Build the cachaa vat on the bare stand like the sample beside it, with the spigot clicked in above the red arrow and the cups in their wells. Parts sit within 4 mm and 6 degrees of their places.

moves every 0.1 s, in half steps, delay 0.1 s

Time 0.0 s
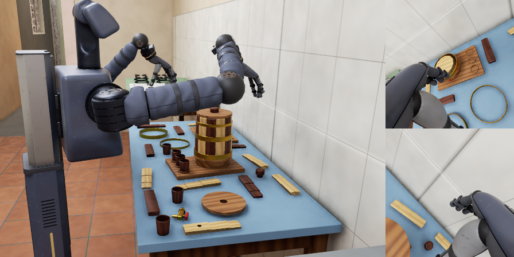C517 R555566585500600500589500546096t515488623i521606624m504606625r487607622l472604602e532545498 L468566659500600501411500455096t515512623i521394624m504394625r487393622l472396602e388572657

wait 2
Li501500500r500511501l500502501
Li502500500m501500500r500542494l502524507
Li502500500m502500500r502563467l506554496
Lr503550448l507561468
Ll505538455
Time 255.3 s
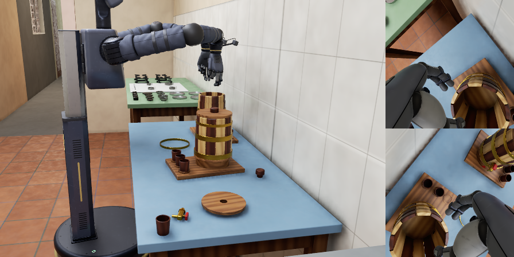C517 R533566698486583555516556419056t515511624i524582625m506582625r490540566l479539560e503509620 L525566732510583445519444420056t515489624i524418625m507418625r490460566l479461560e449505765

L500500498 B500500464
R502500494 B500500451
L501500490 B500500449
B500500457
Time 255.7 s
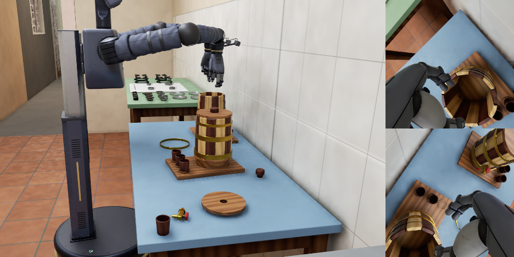C517 R535566686491583555509556418056t515511624i524582625m506582625r490540566l479539560e498509610 L530566720505583444512444418056t515489624i524418625m507418625r490460566l479461560e457505759

B500500474
L498498508
R499498510 L499500512
hold
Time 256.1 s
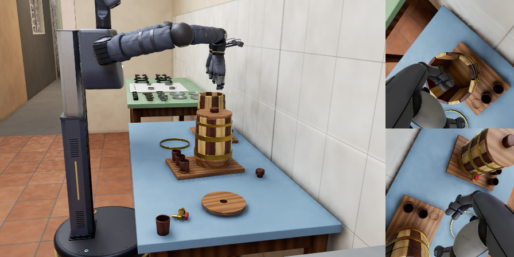C517 R536566671496582556502556418056t515511624i524582625m506582625r490540566l479539560e493509599 L534566706500583444505444417056t515489624i524418625m507418625r490460566l479461560e465505752

R500500500
hold
hold
hold
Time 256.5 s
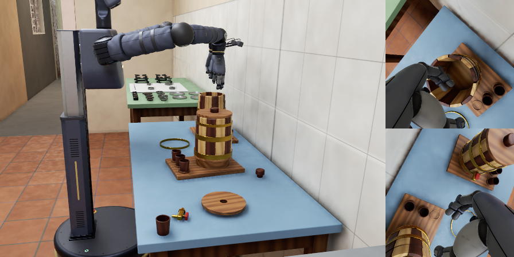C517 R536566673496583556502556417056t515511624i524582625m506582625r490540566l479539560e493509600 L534566707501583444505444417056t515489624i524418625m507418625r490460566l479461560e465505753

hold
hold
hold
Le502510504
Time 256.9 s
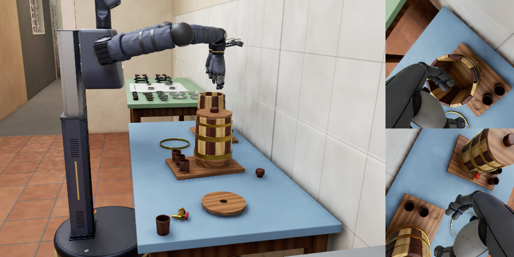C517 R536565673496583556502556417056t515511624i524582625m506582625r490540566l479539560e493509600 L534566707501583444505444417056t515489624i524418625m507418625r490460566l479461560e465505753

Le505528510
Le509546511
Le507548512
Le506548508
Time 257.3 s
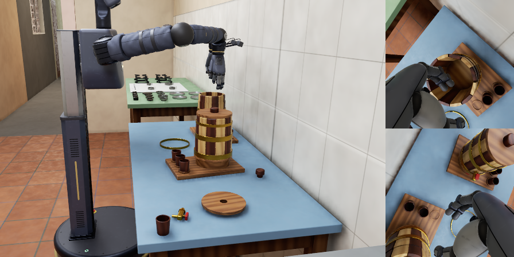C517 R536566672496583556502556417056t515511624i524582625m506582625r490540566l479539560e493509600 L534566707501583444505444417056t515489624i524418625m507418625r490460566l479461560e466510755

Le508548502
Le506550500
Le504550498
Le506550494
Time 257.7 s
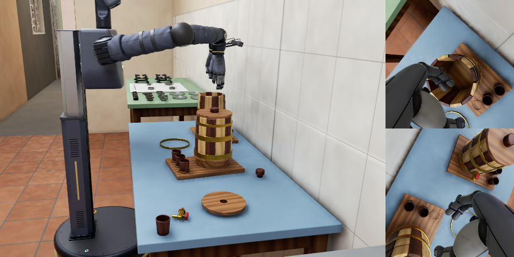C517 R536566672496583556502556417056t515511624i524582625m506582625r490540566l479539560e493509600 L534566707501583444505444417056t515489624i524418625m507418625r490460566l479461560e467521756

Re500496502 Le505548488
Le503548486
hold
hold
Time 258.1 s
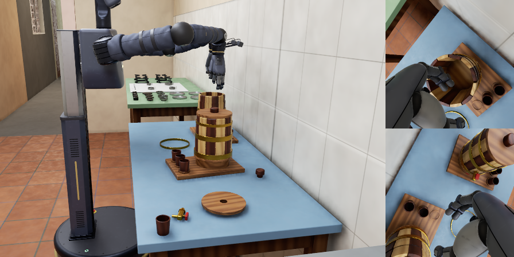C517 R536566672496583556502556417056t515511624i524582625m506582625r490540566l479539560e493509600 L534566707501583444505444417056t515489624i524418625m507418625r490460566l479461560e468531753

hold
L498500500
hold
hold
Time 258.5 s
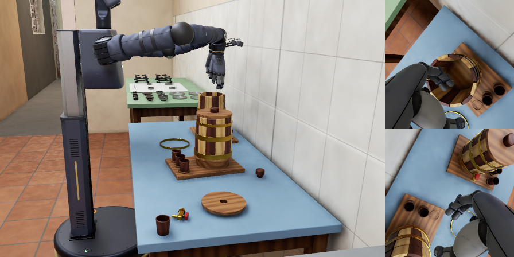C517 R536565673496583556502556417056t515511624i524582625m506582625r490540566l479539560e493509600 L534566707501583444505444417056t515489624i524418625m507418625r490460566l479461560e468532753

Re504524496
Re508544496
Re508554496
Re508554502
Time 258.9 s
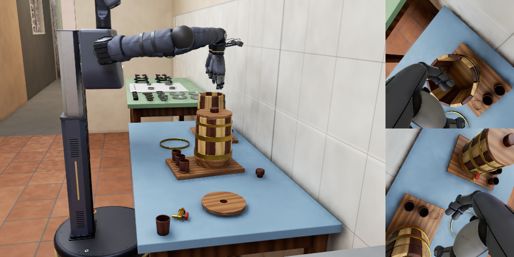C517 R536565673496583556502556417056t515511624i524582625m506582625r490540566l479539560e494513600 L534566707501583444505444417056t515489624i524418625m507418625r490460566l479461560e468532753

Re506552504
Re504550506
Re503552510 Le500500500
Re503552514 L500500500
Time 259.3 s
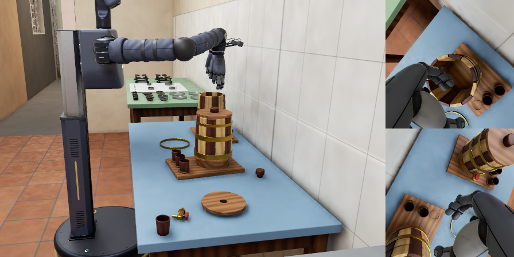C517 R536565672496583556502556417056t515511624i524582625m506582625r490540566l479539560e495524600 L534566707501583444505444417056t515489624i524418625m507418625r490460566l479461560e468532753

Re501552516
hold
hold
hold
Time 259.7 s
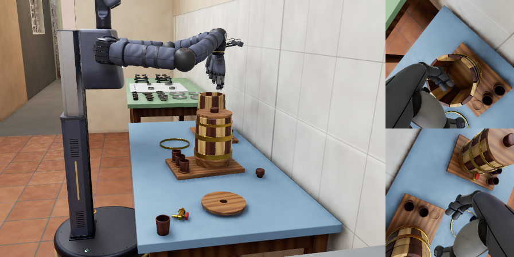C517 R536566672496583556502556417056t515511624i524582625m506582625r490540566l479539560e495534603 L534566707501583444505444417056t515489624i524418625m507418625r490460566l479461560e468532753

hold
R494510498 L491500491
R488524497e497506484 L481500481e496490508
R478542493500502500500e494502470 L462502470500502500500e493482518
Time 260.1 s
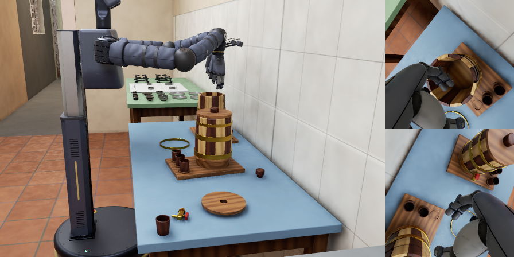C517 R535566673496583556502556417056t515511624i524582625m506582625r490540566l479539560e495534603 L533566707501583444505444417056t515489624i524418625m507418625r490460566l479461560e468532753

R467558488e490502461 L446504461e494482528
R453574483500502500500e485520453 L427516452500502500500e490482533
R445582479500502500500e481536451 L415530451500504500500e490488533
R438582474500502500500e488526473 L411548457500504500500e488512529
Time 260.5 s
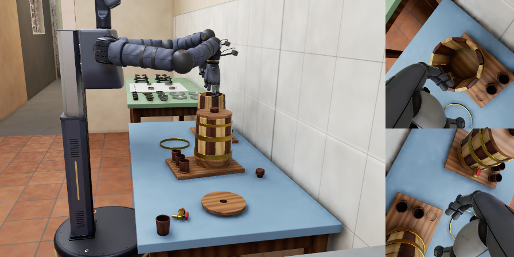C517 R529578670497583556501556417056t515511624i524582625m506582625r490540566l479539560e493536595 L523568698501583444504444417056t515489624i524418625m507418625r490460566l479461560e466528758

R436578470500504500500e473542448 L414560467
R430574466e469546448 L420574475500504500500
R426570464500502500500e465546446 L429586480
R424566465500502498500e463542452 L437594484500504500500
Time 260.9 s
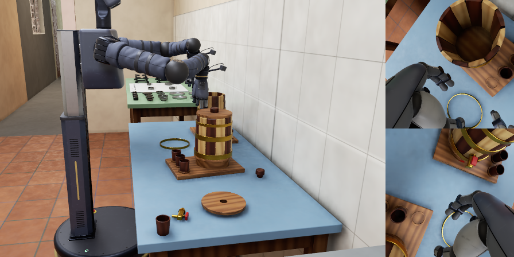C517 R515595664499583556499556417056t515511624i524582625m506582625r490540566l479539560e488545584 L504580691500583444501444417056t515489624i524418625m507418625r490460566l479461560e464534764

R424566467e459546454 L443598485
R422566467500502500500e446576461 L447602485500504500500e484568501
R422566467500504500500e428602468 L451604485e484572495
R424566471500504500500e420598473 L459602484500502500500
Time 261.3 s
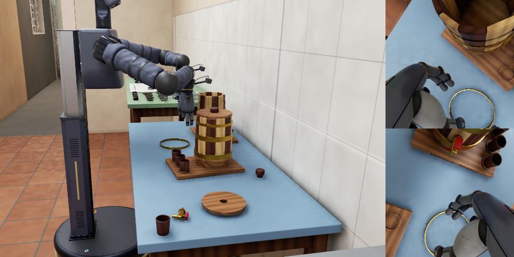C517 R498610656500583557499557418056t515511624i524582625m506582625r490540566l479539560e479557575 L491601687499583444499444417056t515489624i524418625m507418625r490460566l479461560e461546765

R430564474500504500500e424576477 L463598484500504500500
R443558479e439552482 L471584488
R457550487e455534487 L479566491
R474534494 L490544495
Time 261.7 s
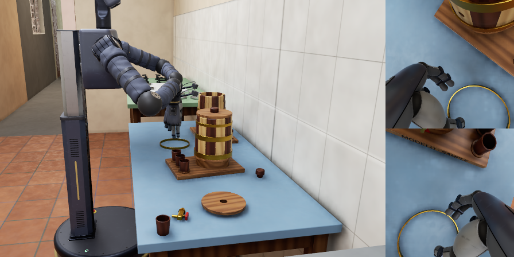C517 R484623651502582557497557418056t515511624i524582625m506582625r490540566l479539560e463574569 L483622684497583444497444417056t515489624i524418625m507418625r490460566l479461560e457558763

R488522497 L494526498
R496510498 L498512500
hold
hold
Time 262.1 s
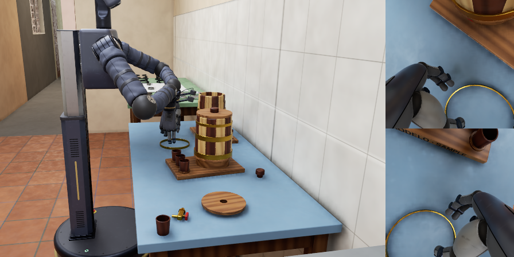C517 R480628650502582557497557418056t515511624i524582625m506582625r490540566l479539560e459576568 L482629683497583444497444417056t515489624i524418625m507418625r490460566l479461560e456562762

hold
R500506500 L500504498500500498500
R502512500500502498500 L502512496
R502522498 L502520496500502498500
R502528498 L502526498
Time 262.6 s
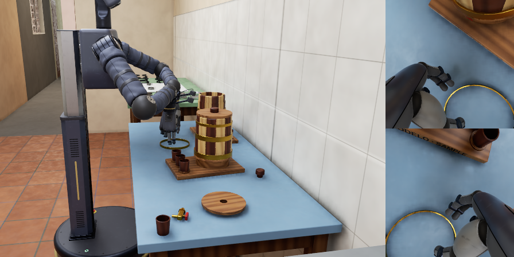C517 R480630649503582557497557418056t515511624i524582625m506582625r490540566l479539560e459576568 L482630683498583444497444417056t515489624i524418625m507418625r490460566l479461560e456563762

R500528500 L500528498
R498526502 L498528496
R500520508 L498520494
R501510512 L499510490
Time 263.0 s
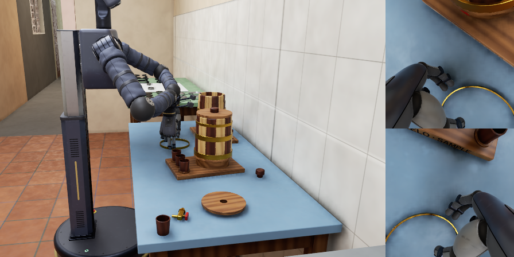C517 R481636649503582557497557418056t515511624i524582625m506582625r490540566l479539560e457578568 L482636682498583444496444417056t515489624i524418625m507418625r490460566l479461560e455566760

R501504516 L499502484
R501500516 L499500484
R501500514 L499500486
R501500512500500500500 L499500488
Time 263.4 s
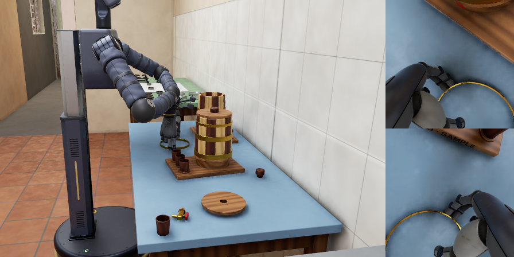C517 R481637652503583556497556417057t515511624i524583625m506583625r490540566l479539560e458580571 L482637679498583444496444417057t515489624i524417625m507417625r490460566l479461560e456567758

Li500502500
R500500508m500496500 Li500503500m499504500
Ri500496501 Li500504500
Rm500495500 Li500505500m499505500
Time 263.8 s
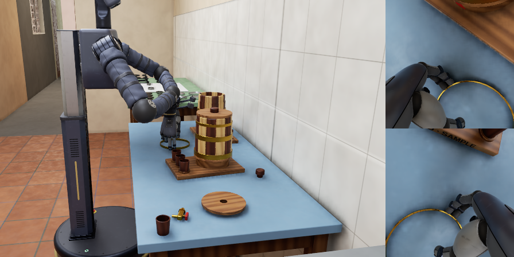C517 R481637653503583555496555417059t515511624i524585625m506585625r490540566l479539560e459581572 L482637679498583445496445417059t515489624i524415625m506415625r490460566l479461560e456567757

Ri500495500m500494499 Lm500506500
R500496506i499494500 L500496494i499506501
R500488506m500493499 L500490492m500507499
R500476508i499494500 L500476492i499507500m500507499
R502464508i499493500 L502464492496500500500m500507499e508482504
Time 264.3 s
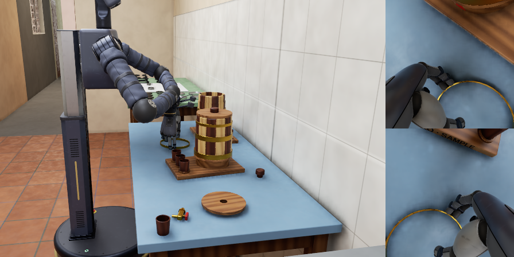C517 R481636653503583555496555417059t515511624i524585626m506585625r490540566l479539560e459580572 L482636679498584445496445417059t515489624i524415626m506415625r490460566l479461560e456567757

R508450507504498500500m500492500 L506448492m500508499e514472503
R516436505504496500500 L511436489496498500500i500507500
R526424504i500492499m501491499 L519424487496496500500m500508499
R532416506504494500500 L525416486498496500500i500508500
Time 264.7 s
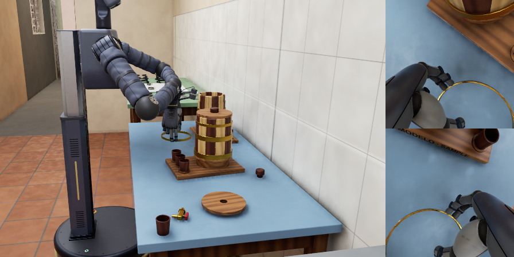C517 R483624652502583555497555417058t515511624i524584626m506584626r490540566l479539560e462578572 L484624679499583445498445417058t515489624i524416626m506416625r490460566l479461560e458562758

R537412508504492500500i500492499 L531412488498496500500m500509499
R539410510504492500500m500491499 L531410490496494500500e520454493
R541410514504492500500i499492500e549452513 L534410492496494500500i499508499e518452493
R541412518504492500500e557428509 L534410496496496500500m500509499e518452495
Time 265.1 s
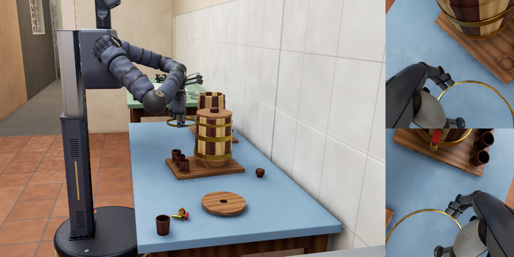C517 R491606652500583555501555417057t515511624i525583625m507584625r490540566l479539560e469572573 L491606679502584445502445416058t515489624i524417626m506416625r490460566l479461560e462553757

R541412522504494500500i498492500m499491499e559414508 L534412500496496500500i499508499m500510499
R542412526504494500500m499490499e553410511 L536412504496494498500i499509499
R544416531504492500500m499490498e549406521 L539416510496494498500
R545420541504492500500e546408529 L539420518496496500500m500511499
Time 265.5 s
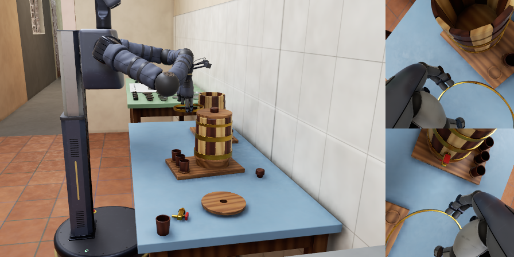C517 R501588655497584555504555417058t515511624i523583625m506584626r490540566l479539560e480555575 L499588681505584446505445416057t515489624i524417625m507416625r490460566l479461560e465543757

R547428551506492500500m500489498e542410537 L540426528496496500500i499508500e499448514
R548436561506492500500i499491499e537412546 L542434537496494498500e497440520
R548446571504492500500e534428560 L543446547496494498500e494456526
R547456579504492500500m500488498e532440570 L541458556496496498500i499509500e488472529
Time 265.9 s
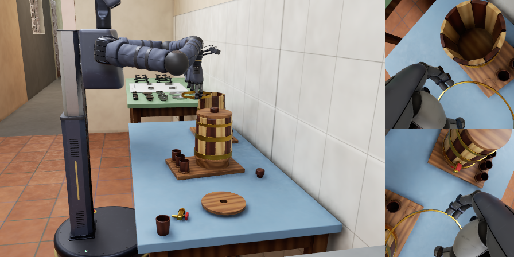C517 R511574664495583555509555417057t515511624i523583625m506584625r490540566l479539560e489535582 L508573690507584446509446417057t515489624i524417625m507416626r490460566l479461560e465532760

R545472587504492500500i500491500e527454577 L540472564496496500500m499512498e495488516
R544484592506492500500m501488498e523472583 L540484570496494500500e486492535
R542498596506492500500 L538496572494494498500e482496535
R540506598506492500500 L536504572496494496500e480500535
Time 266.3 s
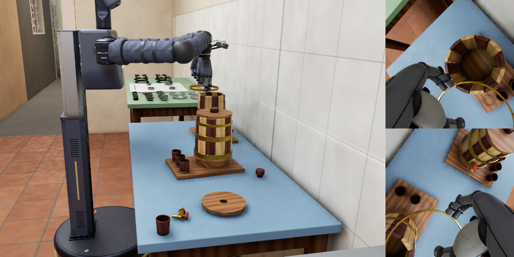C517 R521569680492583555512555418057t515511624i524582625m506583625r490540566l479539560e495526598 L517569706509584446514446417057t515489624i524418626m506417625r490460566l479461560e462528767

R536514596504492500500 L532516570496496498500m500512498e484506529
R534518590504494498500 L532520564496496498500
R527522577506494498500 L529520550496496498500
R518520561m499488499 L522518537498498498500
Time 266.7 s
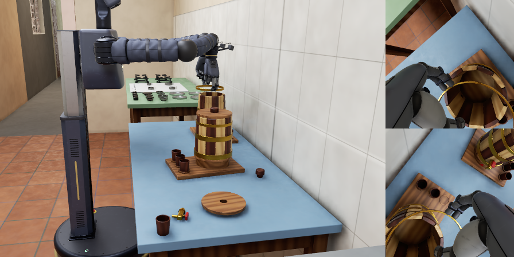C517 R530573698489584554517555418056t515511624i524582625m507583625r490540566l479539560e497526621 L524573725512584447517445418056t515489624i524418626m506417625r490460566l479461560e458528774

R509516542506496500500 L513516515
R502510526 L506512502i499508499
R497504518m500488498 L504506492496500498500
hold
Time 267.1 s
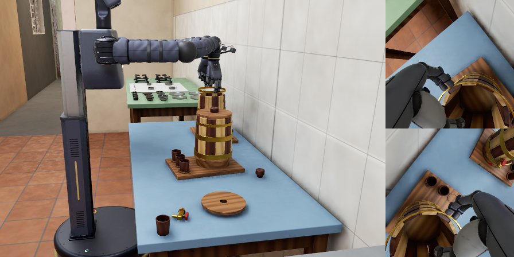C517 R532575702489583554518555419056t515511624i524582625m506583626r490540566l479539560e496527626 L526575729513584447518446418056t515489624i523418625m506418625r490460566l479461560e457530775

R495500512 Lm501511498
hold
Li500507500
R495504512504498502500i499493499 L499502486496502500500
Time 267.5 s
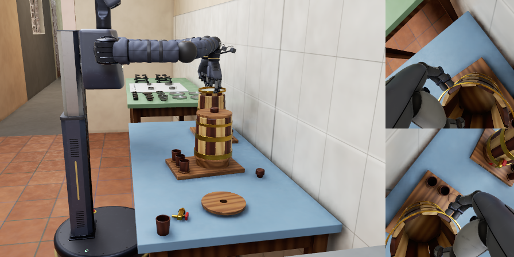C517 R532576702489583554518555419056t515511624i524582625m506582625r490540566l479539560e496527626 L526575729513584447518446418056t515489624i524419625m507418625r490460566l479461560e457530775

R495510512506498504500 L501506486
R495514510508498504500 L501510484500502502500
R496516508510498503500 L503510482504502502500
R496516508510500503500i499493500 L503508482504502502500i499506499m499511498
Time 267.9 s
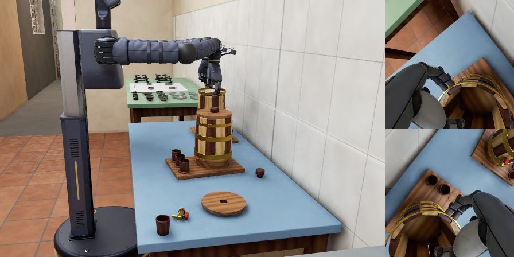C517 R532578702488582555517557419056t515511624i524581625m506582625r490540566l479539560e496529626 L526577729511585449519447417056t515489624i524419625m507418625r490460566l479461560e457530775

R494514508510500501500 L501508482
R493510512i499494500 L499508486
R493506514 L499508490i499506500
R493506516 L500508492
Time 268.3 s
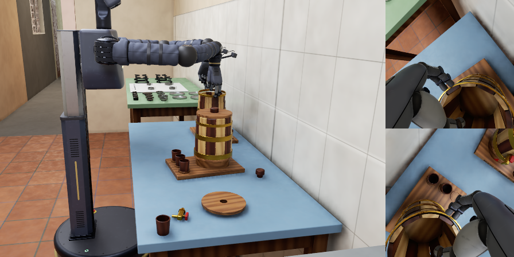C517 R532581701488581558516559421056t515511624i523582625m506582625r490540566l479539560e497531623 L526579728511587451520450416056t515489624i524419625m506418625r490460566l479461560e459531773

R493506516504498502500 L499510490
R493508514502498502500 L501514490494502498500i499506500
R493508514498498500500i499494500 L501516490492502496500
R493508514498498498500 L499514490490500497500i499505500
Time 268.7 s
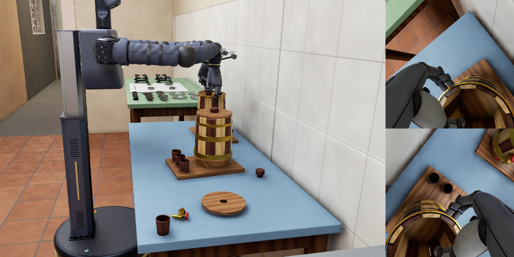C517 R532583702487581557516558420056t515511624i523582625m506582625r490540566l479539560e496532624 L526582729511586450519449416056t515489624i523418625m506418625r490460566l479461560e458532773

R493504514498498498500i499495500 L499510488490500497500
L499506486492502498500
Li500505500
Ri500495500 L501498486
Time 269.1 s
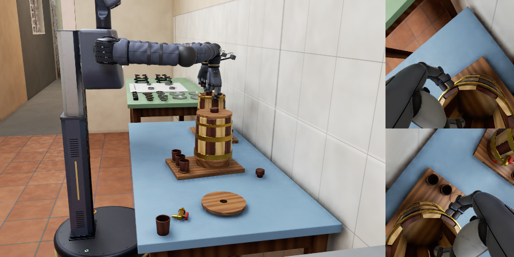C517 R532584702488583554517555418056t515511624i523582626m506582625r490540566l479539560e496532626 L526584729512584447519446418056t515489624i523418625m506418625r490460566l479461560e457534775

hold
hold
R495500512 L501500488
R495506512i499495499 L501506488
